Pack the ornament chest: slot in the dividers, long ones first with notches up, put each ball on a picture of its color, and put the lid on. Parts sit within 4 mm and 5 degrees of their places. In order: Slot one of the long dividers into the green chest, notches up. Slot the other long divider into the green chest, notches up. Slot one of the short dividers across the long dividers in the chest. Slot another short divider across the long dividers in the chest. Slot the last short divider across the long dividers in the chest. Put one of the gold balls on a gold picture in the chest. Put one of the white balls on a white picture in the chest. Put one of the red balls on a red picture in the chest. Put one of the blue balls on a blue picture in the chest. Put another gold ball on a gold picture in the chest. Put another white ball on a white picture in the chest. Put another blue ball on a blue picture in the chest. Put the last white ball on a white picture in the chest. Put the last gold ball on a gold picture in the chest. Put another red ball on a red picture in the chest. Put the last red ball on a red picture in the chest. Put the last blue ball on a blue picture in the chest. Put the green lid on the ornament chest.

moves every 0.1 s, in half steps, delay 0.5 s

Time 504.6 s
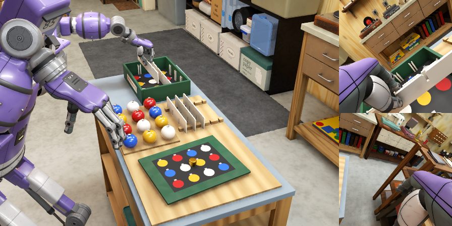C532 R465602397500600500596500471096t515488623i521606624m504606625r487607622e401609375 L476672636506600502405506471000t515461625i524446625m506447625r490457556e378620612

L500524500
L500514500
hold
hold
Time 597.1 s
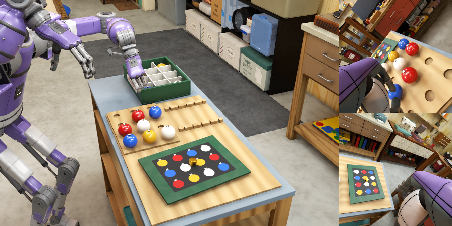C532 R437602474500600500596500471096t515488623i521606624m504606625r487607622e372609452 L471676572523597501481503598005t517468606i518438608m507457574r490459566e434634662

L505516445
L503520467
L502514485
hold
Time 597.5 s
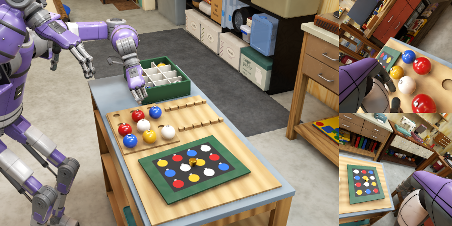C532 R436602474500600500596500471096t515488623i521606624m504606625r487607622e372609452 L474676548524597500486504599005t517468606i518438608m507457574r490459566e445636643

hold
hold
L503514499500502500500
L505530499
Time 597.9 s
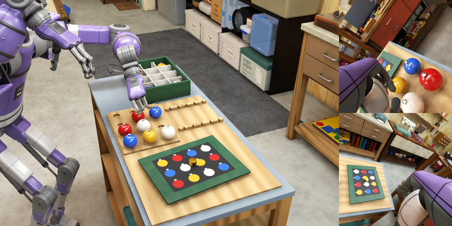C532 R436602474500600500596500471096t515488623i521606624m504606625r487607622e372609452 L475679538525597499489504599005t517468606i518438608m507457574r490459566e447638635

L507536500e498510499
L507536500
L507528500
L504524500
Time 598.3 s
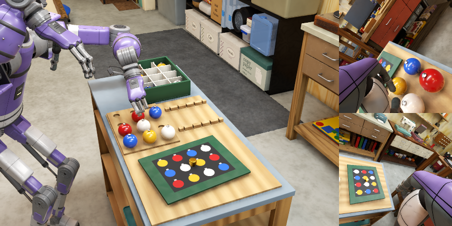C532 R436602474500600500596500471096t515488623i521606624m504606625r487607622e372609452 L475680538525597499489504599005t517468606i518438608m507457574r490459566e447639635

L504514500
hold
hold
L500502500t500501501
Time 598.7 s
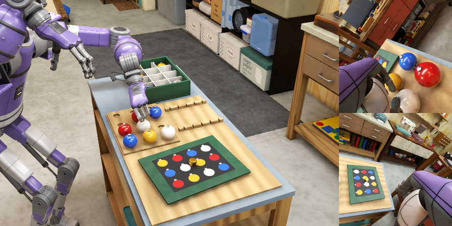C532 R436602474500600500596500471096t515488623i521606624m504606625r487607622e372609452 L476688537525597499490504599005t517468606i518438608m507457574r490459566e447641634

Lt500498501i500503500
Lt500496501i501505500
Li501505500
Lt500502501i500505500
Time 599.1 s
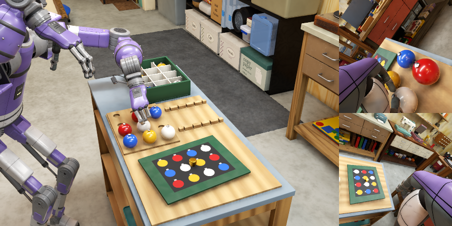C532 R436602474500600500596500471096t515488623i521606624m504606625r487607622e372609452 L477689538525597499490504599005t517467605i518438608m507457574r490459566e447642634

Li500505500
L502504501t501500499i500501499
Lt501495498i501501498m500500497r500500498
Lt501494497i501502498r500500497
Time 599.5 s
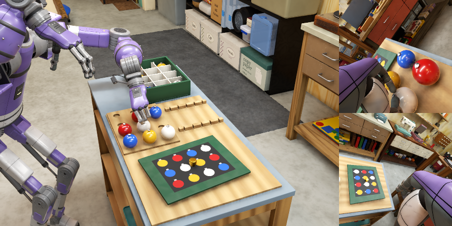C532 R436602474500600500596500471096t515488623i521606624m504606625r487607622e372609452 L477689537525597498490504599000t517465606i519442608m507457574r490459566e447642634

L502500501t500495498m500500497
L502494501i500505498m500500497r500500497
L500482500m500500497r500500497
L500462500t500495498m500500497
